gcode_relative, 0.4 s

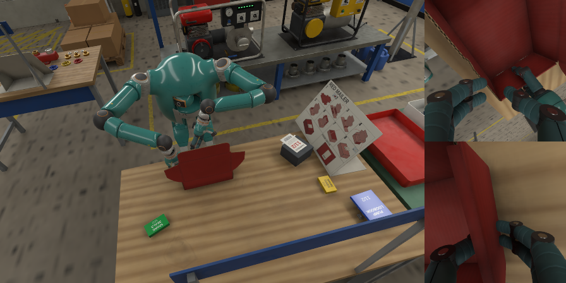R 514 -112 832, 3 14 -99, -11 -98 -15, 4, tips 0 -12 144, 12 8 144, -12 11 145. L 446 -22 924, 19 -43 -88, 82 -43 39, 23, tips 0 21 146, 12 -20 147, -12 -20 146. Base. Camera 1245 -23 1812, -67 8 -73, 20 98 -8

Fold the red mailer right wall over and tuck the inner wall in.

T1 G91 G1 X0.0 Y0.0 Z0.0 A0.0 B0.0 C0.0 S0.0
T2 G91 G1 X9.1 Y-65.6 Z13.1 A-2.5 B-18.5 C-24.6 S23.6
